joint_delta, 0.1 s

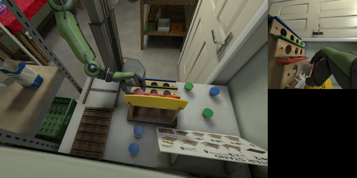R joints -26 69 57 42 5, 404 -647 211, 69 -42 -58, 60 79 13, 45, tips 15 16 124, 24 75 125, 7 76 125, -10 42 56. Torso joints 861. Base. Camera 511 -930 741, -21 48 -85, 95 32 -6

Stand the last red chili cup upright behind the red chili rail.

R513483497491425485t501512498i499494499m500494499r500500500 T498 B500500500
